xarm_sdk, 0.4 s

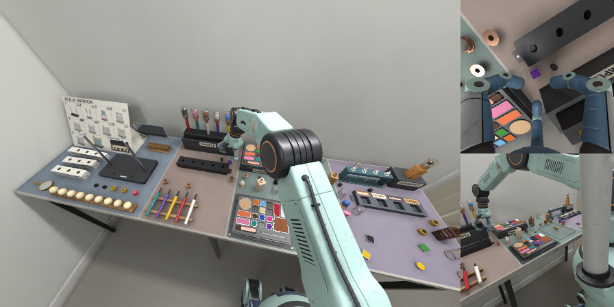R 584 326 87, -1 17 -99, 86 50 8, 45, tips 0 -30 132, 27 15 133, -27 15 132. Base. Camera 49 225 713, 65 12 -75, 18 -98 0
arm.set_servo_cartesian([583.8, 326.0, 86.6, 175.5, -8.5, 120.5])
arm.set_gripper_position(269)
arm.move_thumb(0.0, -30.4, 132.4)
arm.move_index(26.5, 14.9, 132.9)
arm.move_middle(-26.5, 15.2, 132.2)
base.move(0.0, 0.0, 0.0)

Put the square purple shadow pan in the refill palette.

arm.set_servo_cartesian([592.2, 329.5, 87.4, 174.6, -8.6, 122.2])
arm.set_gripper_position(271)
arm.move_thumb(0.0, -30.3, 132.4)
arm.move_index(26.4, 14.9, 132.9)
arm.move_middle(-27.1, 14.4, 132.1)
base.move(0.1, -0.2, 0.0)
